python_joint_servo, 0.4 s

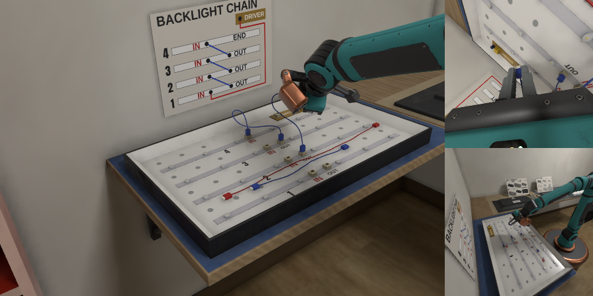R joints 31 -1 112 -32 32 -29, 633 -421 121, 40 -57 -72, -18 72 -67, 12. Camera 276 534 554, 49 -72 -48, -84 -53 -7
arm.servo_j([0.547, -0.019, 1.952, -0.560, 0.552, -0.508])
arm.gripper.move(0.012)

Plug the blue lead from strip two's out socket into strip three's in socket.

arm.servo_j([0.522, -0.029, 1.963, -0.352, 0.508, -0.368])
arm.gripper.move(0.000)
